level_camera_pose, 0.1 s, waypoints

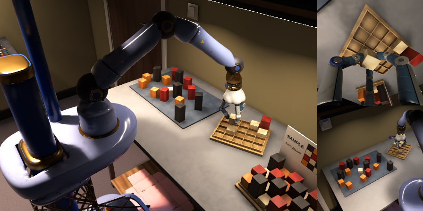R 317 723 947, 12 99 -5, 90 -13 -41, 37, tips 0 -25 145, 25 12 146, -24 12 146. Base. Camera 817, -1 57 82, 100 2 0
R579681487512599495590487459037t500500500i500500500m500500500 B500500500

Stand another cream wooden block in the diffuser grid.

R580680480511599493589487455022t500507497i486494494m515495494
